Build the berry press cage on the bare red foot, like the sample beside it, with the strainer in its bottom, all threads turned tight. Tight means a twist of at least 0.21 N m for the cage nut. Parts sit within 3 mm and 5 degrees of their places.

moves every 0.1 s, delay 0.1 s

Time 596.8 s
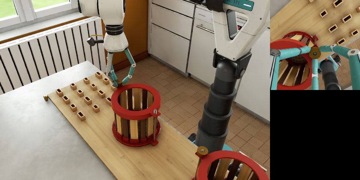C538 R485632432500600499563501578024t500482699i516509698m484509699e480542520

R502499500500575500500e503491498
R502499501500575500500t500509498i486494495m513492496
R502498500500576500500t500507498i488496496m510494496
R502499500500576500500t500508498i488495496m511493496
R502499500501576500500e501497498
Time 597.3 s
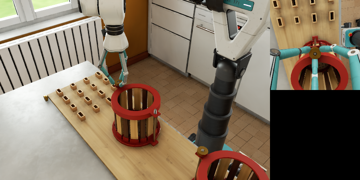C538 R485632432500600499600500494024t500482699i516509698m483509699e481539519

R502499500500575500500m512493496
R502499500500569500500
R502499500500559500500t500506499i491496497m509495497
R502499500500541500500t500502500i497498499m503498499
R501499500500525500500t500499500i501500500m499500500
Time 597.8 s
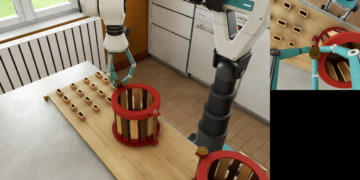C538 R485632433500600500549501413025t500482699i516509698m483510699e482537518

R501499500t500499500i501501500m499500500
Rt500498500i501501500m498500500
Rt500497500i501502500m498501500
Ri501501500
hold
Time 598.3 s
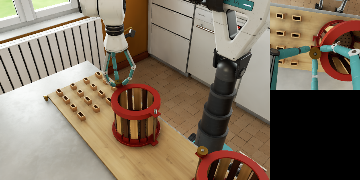C538 R485632433500600500529500404030t500479699i518510699m480511699e482536518

Rt500498500i501500500
R502499500500492500500i501501500
R502499500500479500500i502501501
R502499500500461500500m499501501
R502498499500445500500
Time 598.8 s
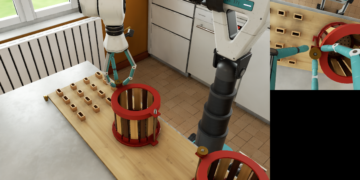C538 R485632433500600500541501409034t500476699i521512699m480511699e482537518

R502498499500434500500e496511504
R501499500500428500500
R501499500500425500500
R502499500500425500500e497510504
R502499500500425500500
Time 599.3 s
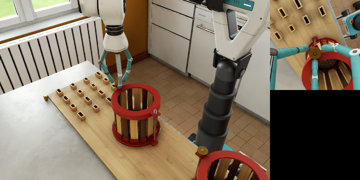C538 R485632433500600500598500480036t500476699i521512700m479512700e481541519

R502499500500425501500
R502499500500424501500
R501498500500424500500e497511504
R501499500500424500500
R502499500500425500500
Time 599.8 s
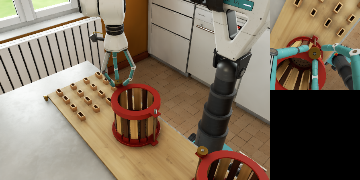C538 R485632433500600500566500575036t500476699i521512700m479512700e479545520

R502499500500425500500e498508503
R502499500500425500500
R501498499500424500500
R502499499500424500500
R502499500500424500500e498509503
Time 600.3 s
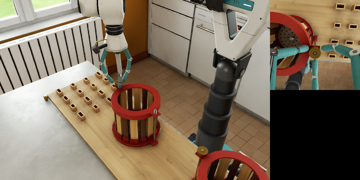C538 R485632432500600500466500594036t500476699i521512700m479512700e479548520

R502499500500425500500
R502499500500425500500
R502499500500425500500e499506502
R501499500500424500500
R501498500500424500500
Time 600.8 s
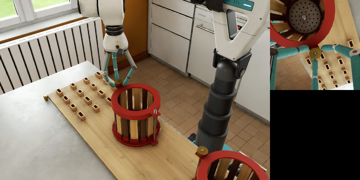C538 R485632433501600500401501517036t500476699i521512700m479512700e478552520

R502499500500424500500
R502499500500425500500e499506502
R502499499500428500500t500505500i495497500m505497500
R502499500500435500500
R502499500500450500500t500505500i495497500m505497500
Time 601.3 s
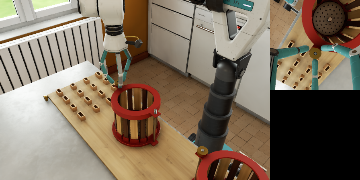C538 R485632433500600500436500423030t500479699i519511700m481511700e477554521

R501499500500470500500t500501500i498499499m503499499
Rt500505498i492495497m509495497
Rt500511496i485490494m515492494
R502499500500506500500t500513495i483488493m518491493
R502498500500521500500t500512496
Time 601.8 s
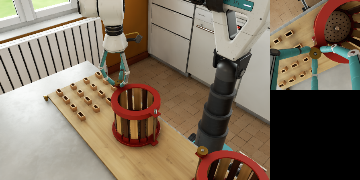C538 R485632433500600500466500406024t500482699i516510699m484509699e477555521

R502498500500539500500e501495501
R502498500500556500500m516491494
R502498499500567500500i482491493m515490494
R502498499500573500500
R502498499500575500500e501495503
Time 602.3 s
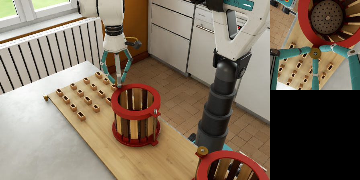C538 R485632433501600500416501445024t500482698i517509699m485510699e477554521

R502498500500575500500
R502498500500576500500
R502498500500576500500i482492494m514489495e502493502
R501498500501576500500
R501498500501576500500
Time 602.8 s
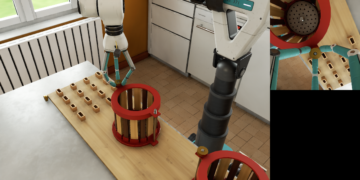C538 R485632433501600499411501546024t500482698i517509699m485509699e478552521

R501498500500576500500e502493502
R501498500500576501500
R502498501500576501500
R502498500500576501500e502492501
R502498500500576500500m516491494
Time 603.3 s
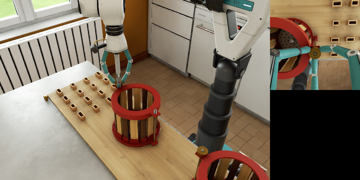C538 R485632432500600500498500600024t500482698i516509699m484508699e479548520

R502498500500576500500
R502498500500576500500e502492500
R502498501500576500500
R502498501500576500500
R502498501500576500500e503491499
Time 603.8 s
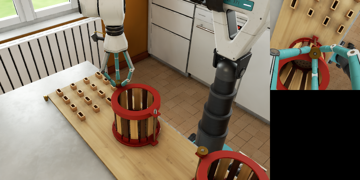C538 R485633432500600500586500550024t500482698i516509699m484509699e480545520

R502498500500576500500
R502498500500576500500
R502498500500576500500e504489498
R502498500500576500500
R502498500500572500500
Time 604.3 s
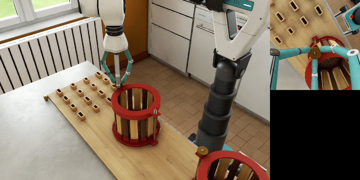C538 R485633432500600500586500449024t500482698i516509699m484509699e481541519

R502498500500565500500
R502498500500551500500t500506498i491496497m508495497
R502498500500533500500t500499500i500500501m501500500
R502498500500518500500i501500500m499500500
Rt500499500i501501500m499500500
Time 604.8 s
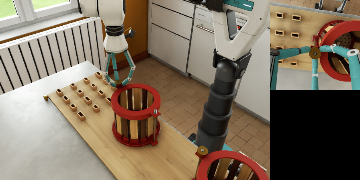C538 R485632432500600500526500403027t500480699i518510700m483510700e482537518

Rt500498500i502501499m498500499
Rt500497500i502502500m498501500
Rt500498500
Ri501501500m498502500
R501499500500497500500t500499501i501501500
R501499500500485500500
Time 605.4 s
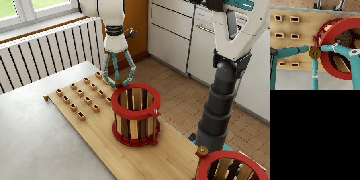C538 R485632432500600500524500403033t500478699i520512699m480511699e482537518

R502499500500470500500e499503501
R502499500500452500500t500499500i501500500
R502499500500438500500
R502499500500430500500
R501499500500426501500
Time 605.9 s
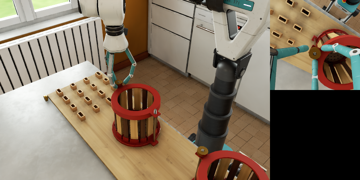C538 R485632432500600500571500430036t500476699i521512699m479512699e482539519

R501499500500424501500e496512505
R502499500500424501500
R502499500500424500500
R502499500500424500500e497510504
R501499500500424500500
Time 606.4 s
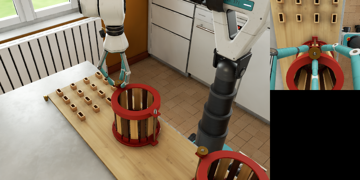C538 R485632433500600500596500528036t500476699i521512699m479512699e480543520

R502499500500423501500
R502499500500423501500e498509503
R502499500500423500500
R502499500500424500500
R501499500500424500500
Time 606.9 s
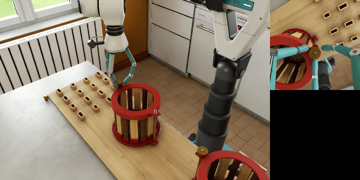C538 R485633433500600500521500598036t500476699i521512699m479512699e479547520

R501498500500424500500e498508503
R501499500500424500500
R502498499500424500500
R502499500500424500500e499507501
R502499500500423500500
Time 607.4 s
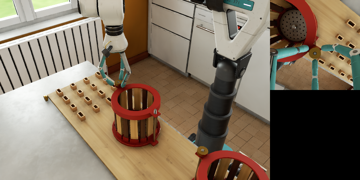C538 R485632433501600500425501566036t500476699i521512699m479512699e478550521

R501499500500423500500
R502498500500424500500e498508503
R502499499500424500500
R502499499500424500500
R502499499500425500500t500503500i498499500m502499500e499506501
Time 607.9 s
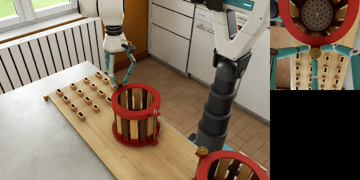C538 R485632433501600500406501465036t500476699i521512699m479512699e478553521

R502499500500431500500t500505500i496498500m504498500
R501499500500440500500t500505500
R502499500500459500500t500505500i496498500m504498500
Rt500501500i499499500m501500500
Rt500505498i493496498m507496498
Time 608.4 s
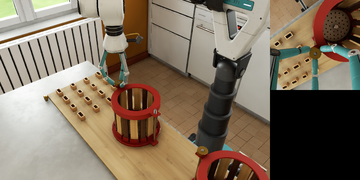C538 R485633433501600500463501407027t500481700i518511700m482510700e477555520

R502499500500500500500t500510496i487492495m513492495
R502498500500513500500t500513495i483490493m517490493
R502498500500529500500t500512496e501496502
R502498500500548500500
R502498500500562501500
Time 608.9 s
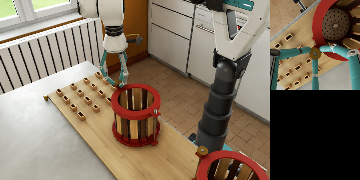C538 R485633433501600500450501414024t500483698i516509699m484510699e477555520

R502498500500571501500e501496502
R501498500500574500500
R501498500500576500500e501495503
R501498500500576500500
R501498500500576500500e502492502
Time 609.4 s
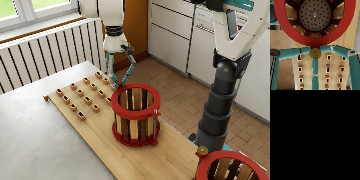C538 R485633433501600500400501495024t500482698i517509699m484510699e478553521

R501498500500576500500
R501498500500576500500i483492494m514490495
R501498500500576501500
R502498500500576500500e502492502
R502498501500576500500
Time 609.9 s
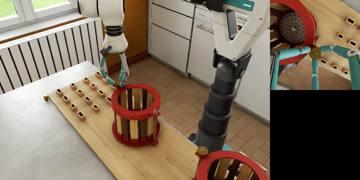C538 R485633432500600499456501590024t500482698i516509699m484509699e478550521

R502498501500576500500
R502498501500576500500
R502498501500576500500e502493500
R502498500500576500500
R502498500501576500500
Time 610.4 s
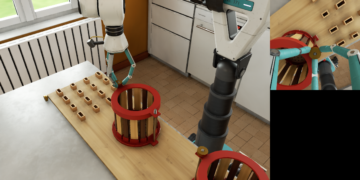C538 R485633432500600499548501587024t500482698i516509699m484509699e479547521

R502498500500576500500e503490498
R502498500500576500500
R502498500500576501500
R502498500500576500500
R502498500500576500500e503490499
